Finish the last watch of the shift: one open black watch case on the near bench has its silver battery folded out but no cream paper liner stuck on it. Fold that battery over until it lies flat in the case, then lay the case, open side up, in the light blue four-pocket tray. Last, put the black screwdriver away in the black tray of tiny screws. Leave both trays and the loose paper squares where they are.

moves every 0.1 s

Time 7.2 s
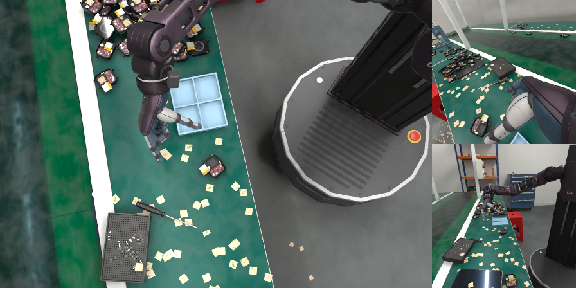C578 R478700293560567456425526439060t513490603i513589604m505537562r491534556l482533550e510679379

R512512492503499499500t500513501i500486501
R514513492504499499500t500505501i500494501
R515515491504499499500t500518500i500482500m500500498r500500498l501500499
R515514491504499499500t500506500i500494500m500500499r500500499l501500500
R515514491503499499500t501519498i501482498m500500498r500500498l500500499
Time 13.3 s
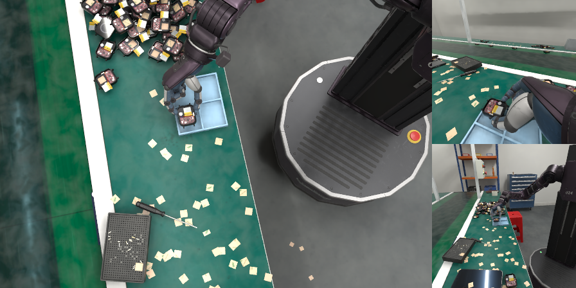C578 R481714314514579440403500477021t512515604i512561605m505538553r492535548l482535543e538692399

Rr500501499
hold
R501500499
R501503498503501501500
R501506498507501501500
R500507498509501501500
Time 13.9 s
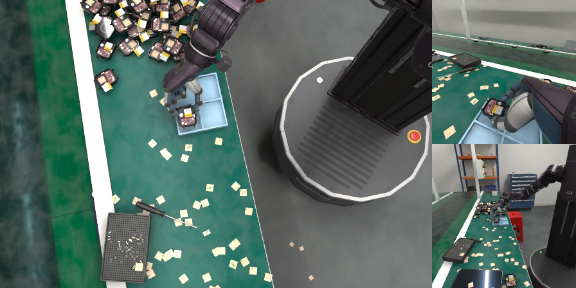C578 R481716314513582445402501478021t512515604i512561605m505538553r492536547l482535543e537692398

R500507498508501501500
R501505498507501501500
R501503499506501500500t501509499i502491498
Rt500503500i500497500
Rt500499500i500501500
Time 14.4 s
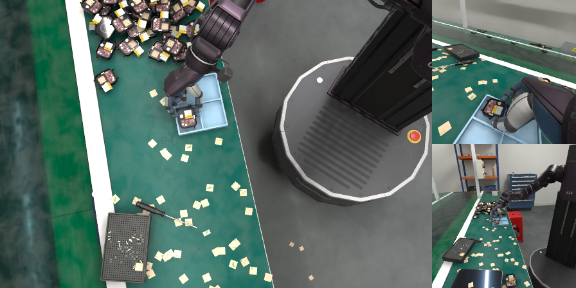C578 R481718314512587453402502480023t512515604i512562605m505538553r492536547l482535543e534691397

Rt500497500i499503500
R500500499t500496500i500504500
Rt500497500
Rt500499500i500503500m500499503r500500501l500500501
Rm500500505r500499503l500499503
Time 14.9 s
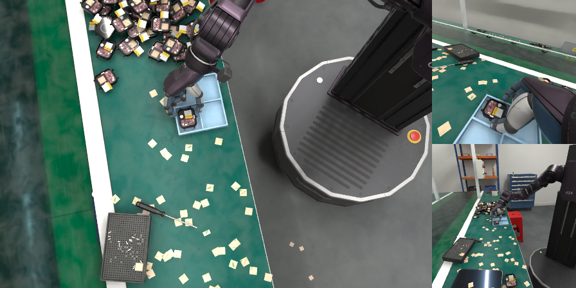C578 R480718314512587453402502480028t512511604i512566605m505537554r492535548l482535543e533691397

Ri500501500m500500506r500497504
Rm500500505r500499505l501498504
Ri501500500m500500504l500500503
Rm500499503r500500502
Rm500499502r500500502l500500501
Rl500500501
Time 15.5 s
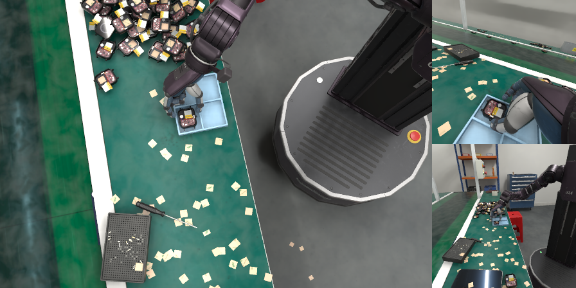C578 R480718314512587453402502480028t512511604i513567605m505536562r492534554l482533548e533691397

Rm500500501r500500502l501499502
Rl500500501
hold
R501501499
Rl501499501
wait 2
R500492499
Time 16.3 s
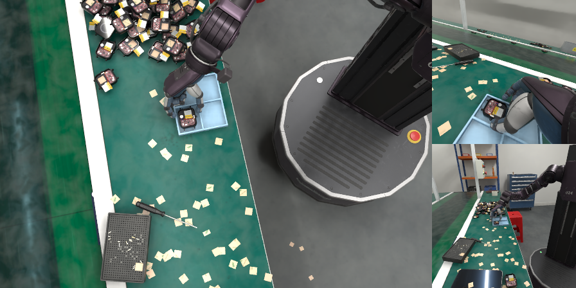C578 R481718314512587453402502480028t512511604i513567605m505536562r492534555l482532550e534691397

R500484498
R498476488501497501500
R495473476502495501500t501506500i500495500
R492479460503492501500t501510500e458476477
R489488449503491501500t500505500i500495500
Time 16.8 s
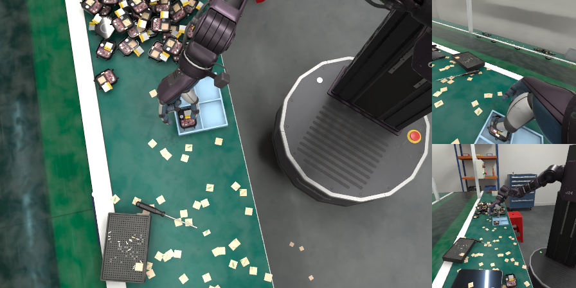C578 R479708305514588455404502474022t513516604i513563605m505536562r492534555l483532550e522685391

R487494444503490501500t500504500i500495500
R487495445503489501500t500503500i500495500
R488495447504488502500l500500499
R489496449504486503500t500508498i500493498m500500498r500501498l500500498
R492498457504484503500t500501500i500498500m499500500r499500500l500501500
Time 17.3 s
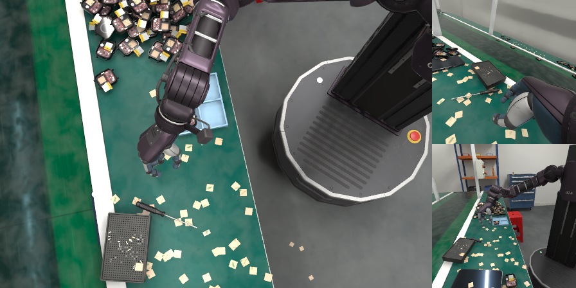C578 R472706278520592466411502455012t513522604i513557605m505536562r492534555l482532550e507681366

R495500466504482504500t500505499i501494499m500500499r500500499l500501500
R497501476504481505500t500499501i500501501m500500501r500500501l500500501
R498502483504482505500t500498501i500502501
R499503487504482505500i499504501
R500503489504482505500
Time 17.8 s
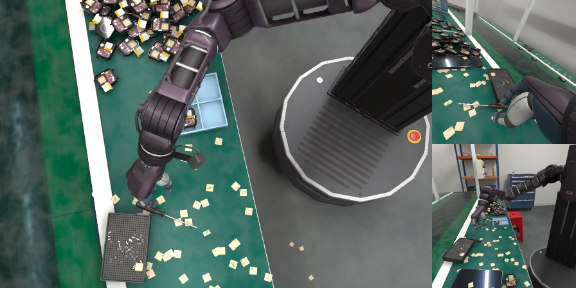C578 R470707266522596480429501429011t513522605i513556606m505536562r492534555l482533550e504681352

R500503490504481506500
R500503491504482506500
R499503492503482506500
R500503492503482506500
R500503491502482507500
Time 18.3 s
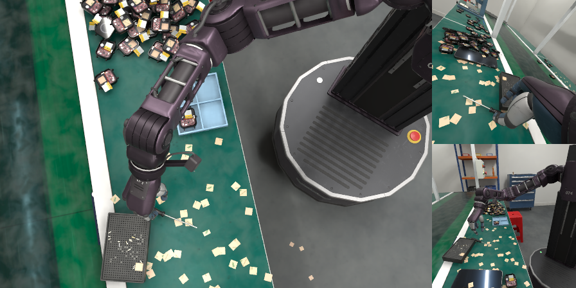C578 R469709262516598493456500410012t513522605i513557606m505536562r492534555l482533550e503679344

R500503491502482507500
R500503493502484506500
R500502495501488504500
R501500497500494502500
R501499499500498501500
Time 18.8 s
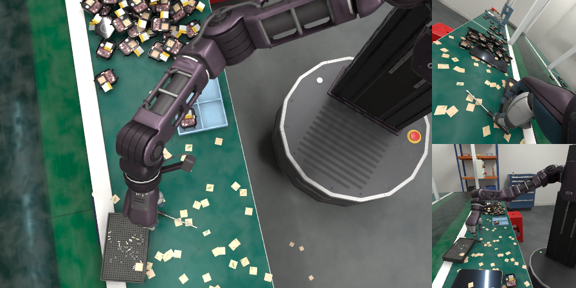C578 R469710259509600498479500402012t513522605i513557606m505536562r492534555l482533550e504678338

R501499500
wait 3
R501499501
hold
R502498501
hold
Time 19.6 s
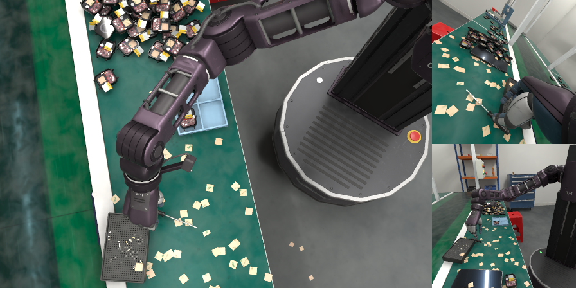C578 R468710259509600498479500402012t513522605i513557606m505536562r492534555l482533550e504678338

R501499501
hold
hold
R501505500
R502512501
R502517501
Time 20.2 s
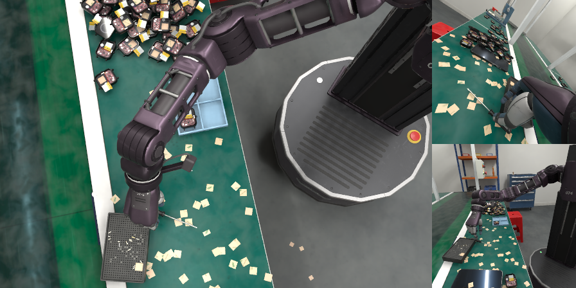C578 R469712260509600498479500402012t513522605i513557606m505536562r492534555l482533550e504679338

R501518501t500506500i500494500
R501517501
R501515501t500506500i501493500
R502508500t500506500i501493500
Rt500505500i501493500
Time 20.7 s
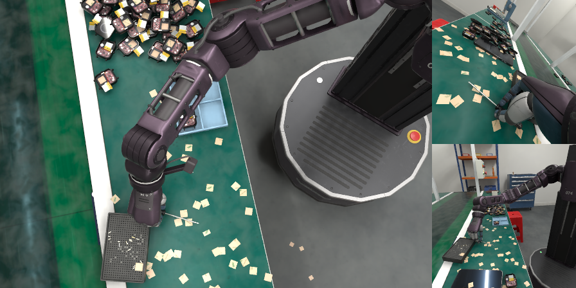C578 R469720260509600498479500402002t513528605i513550606m505536562r492534555l482533550e505682338

Ri501493499
R501500500t500504499i501494498
Rt501509497i502491496m500500498r500500498l500500498
Ri501492497m500500497
Rt501511497i501490497r500500497l501500498
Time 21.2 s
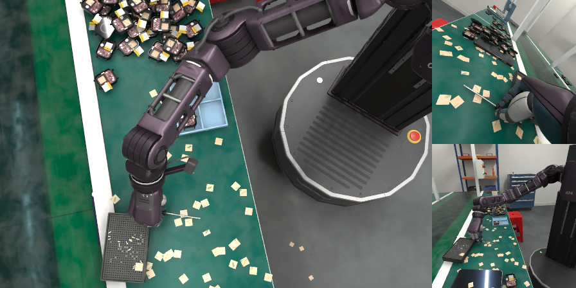C578 R469720260509600498479500402000t513530605i514547606m505536561r492534554l482533549e505682338

Rt500507498i500493498m500500497l501500498
R501495501m500500497r500500498
R501488501t501506498
R502479501500501500500t501507498r500501499l500501499
R502474501
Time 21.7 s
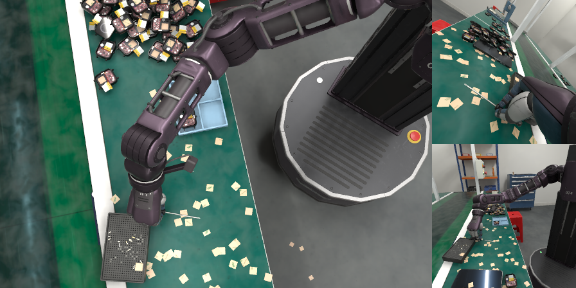C578 R469718260509600498479500402000t512530605i513547606m505537557r492534552l483533547e505681339

R499475498500506500500
R494479494500511500500
R490487490500516500500
R488494488500518500500
R487498488500519500500
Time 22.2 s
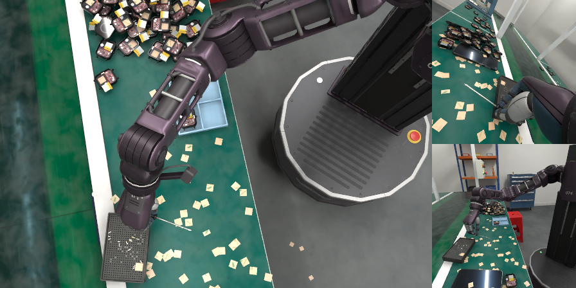C578 R465708257509600496459500409000t513530605i513547606m505537557r492535551l482534546e504677336

R487500488500520501500
R487500487500520501500t501508498
R487500487500520501500t501509498i501492498r500500499
R487499487500520501500t501510497i501491497l500500499
R487499488500519501500t502510497i502490497m500501499r499501498
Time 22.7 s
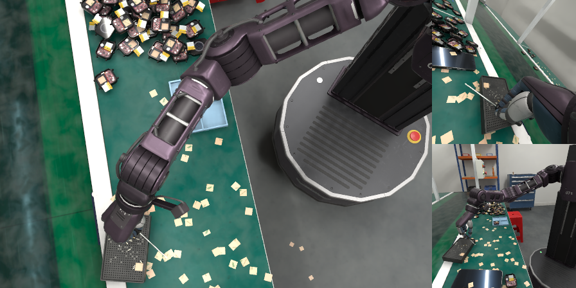C578 R458708250507600494430500429000t513530605i513547606m505536557r492535551l482534546e505676326

R487500488500519500500m500501498l500501498
R488501488500520500500
R491505490500516501500r500500499
R495508494500511501500m500500499
R499507498500506501500
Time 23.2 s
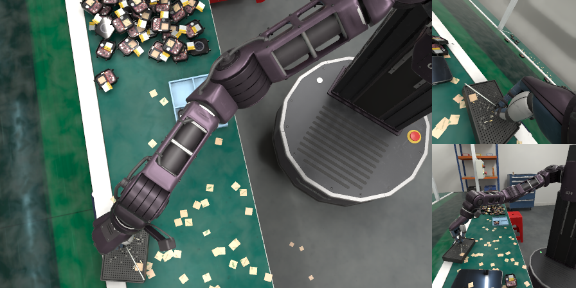C578 R452710245505600492412500452000t513530605i514547606m505538555r491535549l482535544e509673315

Rt501507498i501492498
R501500500t500506498i500493498m500500501r500500501l500500501
Rm500499502l500499501
hold
R501500501t501507498i501494498r500500501l501499501
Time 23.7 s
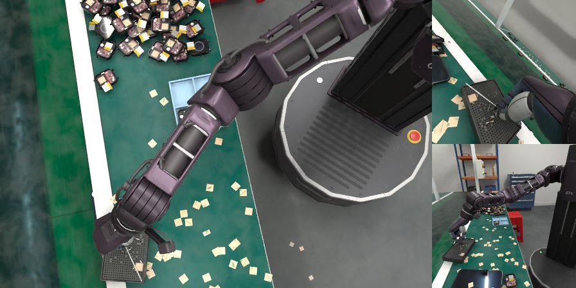C578 R452711244504600492411500454000t513530605i513547606m505537556r492535549l482534545e509673315

R499504502500501500500
R497507502
R498508501500501500500
R500505501t501505499i501496499
R501502501t500501500i500499500
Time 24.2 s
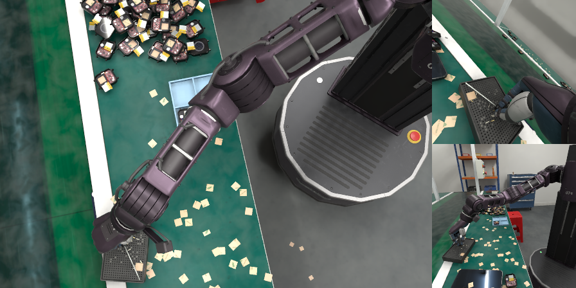C578 R450715245504600492411500455000t513530605i513547606m505537556r492535550l482533546e510674314

Rt500498500i500502500
Rt500496500i500503500
Rt500493499i499507499m500500501
Rt500493499i499508499m500500502r500500502l500500501
R501499500t500497499i499506499l500499503
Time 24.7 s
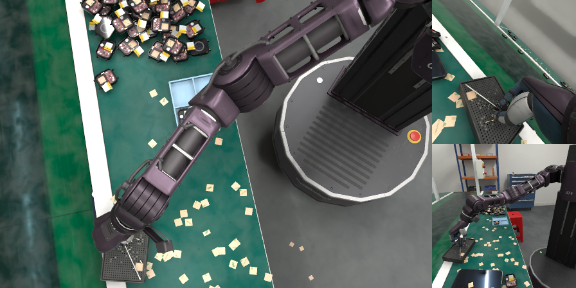C578 R450715245504600492411500455009t513524605i513553606m505537557r492535551l482533546e510674314

Ri500502500m500500502
Rt500501500m500500502r500500502l500500503
hold
Rm500500502r500500502
Rm500500502
Rr500499501
Rm500500502
R501494501499500500500r500499501
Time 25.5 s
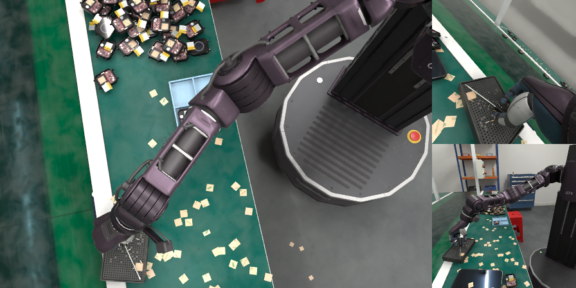C578 R450715245504600492411500455010t513523604i513556606m505536561r492534555l482533550e510674314

R501487501498500499500t500498500i500502499
R499477505494500497500t500487500i500513499
R496469510490500495500
R492468518486500493500
R490474524483500492500i500503500
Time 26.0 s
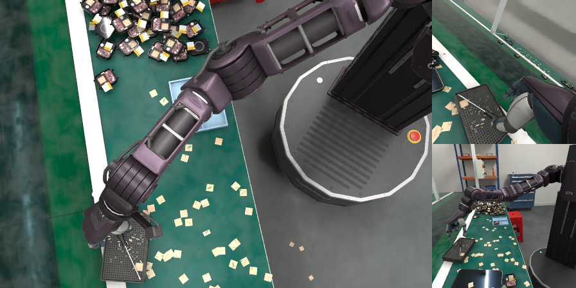C578 R448704248510597479411500455028t513512604i513568605m505536562r492534555l482533550e506673321

R488479527482500491500
R488481528483500491500
R490483523485500493500
R492487519488500495500
R496493511493500497500
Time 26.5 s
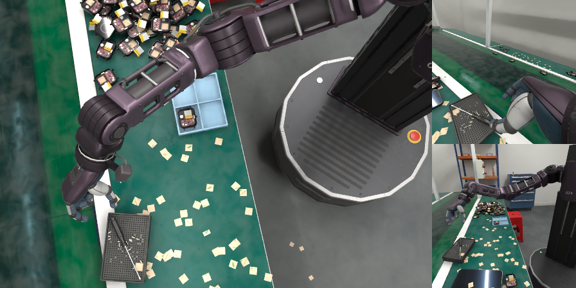C578 R443695259522587455410500455029t513510604i513568605m505536562r492534555l482533550e503674334

R499497505497500498500
hold
hold
hold
hold
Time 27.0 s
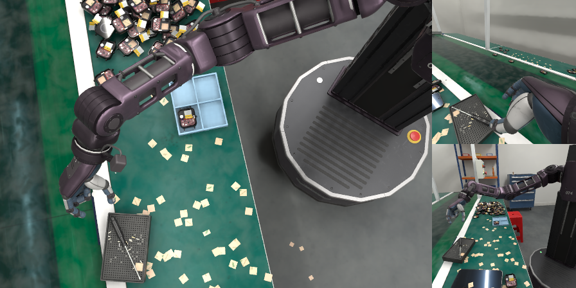C578 R442694261525584451411500455029t513510604i513568605m505536562r492534555l482533550e502674335

hold
hold
hold
hold
hold
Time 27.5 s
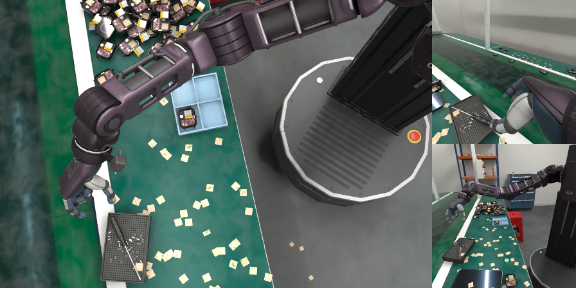C578 R442694261525584451411500455029t513510604i513568605m505536562r492534555l482533550e502674335

done
